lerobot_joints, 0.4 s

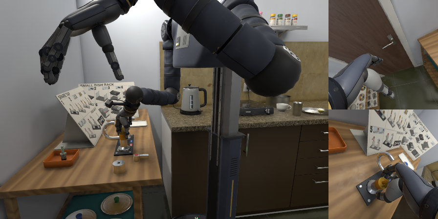R joints 0 -1 -38 101 -38 -114 102, 369 -113 83, 0 0 -100, 25 -97 0, 49, tips 14 15 124, 24 79 125, 6 79 125, -10 40 66, -22 39 59. L joints 23 51 0 120 50 -97 23, 494 359 376, 0 0 -100, -100 0 0, 96, tips 15 12 123, 21 -106 124, 4 -106 125, -13 -107 122, -28 -104 102. Torso joints 911. Base. Camera 491 762 392, -34 -91 -22, -94 35 -1
{"right_j1.pos": 0.0, "right_j2.pos": -1.3, "right_j3.pos": -38.3, "right_j4.pos": 101.5, "right_j5.pos": -38.4, "right_j6.pos": -113.9, "right_j7.pos": 101.5, "right_grip.pos": 51, "right_thumb_x.pos": 14.3, "right_thumb_y.pos": 14.5, "right_thumb_z.pos": 123.9, "right_index_x.pos": 23.6, "right_index_y.pos": 78.6, "right_index_z.pos": 125.2, "right_middle_x.pos": 6.3, "right_middle_y.pos": 78.8, "right_middle_z.pos": 124.9, "right_ring_x.pos": -9.9, "right_ring_y.pos": 40.3, "right_ring_z.pos": 65.7, "right_little_x.pos": -21.5, "right_little_y.pos": 39.3, "right_little_z.pos": 59.2, "left_j1.pos": 23.5, "left_j2.pos": 51.0, "left_j3.pos": 0.4, "left_j4.pos": 120.5, "left_j5.pos": 49.6, "left_j6.pos": -96.5, "left_j7.pos": 23.2, "left_grip.pos": 100, "left_thumb_x.pos": 15.0, "left_thumb_y.pos": 12.0, "left_thumb_z.pos": 123.1, "left_index_x.pos": 21.1, "left_index_y.pos": -105.6, "left_index_z.pos": 124.2, "left_middle_x.pos": 4.0, "left_middle_y.pos": -106.2, "left_middle_z.pos": 125.3, "left_ring_x.pos": -12.6, "left_ring_y.pos": -106.9, "left_ring_z.pos": 121.5, "left_little_x.pos": -28.2, "left_little_y.pos": -104.4, "left_little_z.pos": 102.2, "t1.pos": 910.7, "forward.pos": 0.0, "left.pos": 0.0, "turn_left.pos": 0.0}

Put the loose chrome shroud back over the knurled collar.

{"right_j1.pos": 0.1, "right_j2.pos": -1.0, "right_j3.pos": -38.3, "right_j4.pos": 102.2, "right_j5.pos": -38.3, "right_j6.pos": -114.2, "right_j7.pos": 100.7, "right_grip.pos": 56, "right_thumb_x.pos": 15.3, "right_thumb_y.pos": 11.0, "right_thumb_z.pos": 123.9, "right_index_x.pos": 23.6, "right_index_y.pos": 82.1, "right_index_z.pos": 125.2, "right_middle_x.pos": 6.3, "right_middle_y.pos": 82.4, "right_middle_z.pos": 124.9, "right_ring_x.pos": -9.9, "right_ring_y.pos": 40.3, "right_ring_z.pos": 65.7, "right_little_x.pos": -21.4, "right_little_y.pos": 39.5, "right_little_z.pos": 58.7, "left_j1.pos": 23.5, "left_j2.pos": 51.0, "left_j3.pos": 0.4, "left_j4.pos": 120.5, "left_j5.pos": 49.6, "left_j6.pos": -96.6, "left_j7.pos": 23.2, "left_grip.pos": 100, "left_thumb_x.pos": 15.0, "left_thumb_y.pos": 11.9, "left_thumb_z.pos": 123.1, "left_index_x.pos": 21.1, "left_index_y.pos": -105.6, "left_index_z.pos": 124.2, "left_middle_x.pos": 4.0, "left_middle_y.pos": -106.2, "left_middle_z.pos": 125.3, "left_ring_x.pos": -12.6, "left_ring_y.pos": -106.9, "left_ring_z.pos": 121.5, "left_little_x.pos": -28.2, "left_little_y.pos": -104.3, "left_little_z.pos": 102.2, "t1.pos": 910.7, "forward.pos": 0.1, "left.pos": -0.1, "turn_left.pos": 0.0}
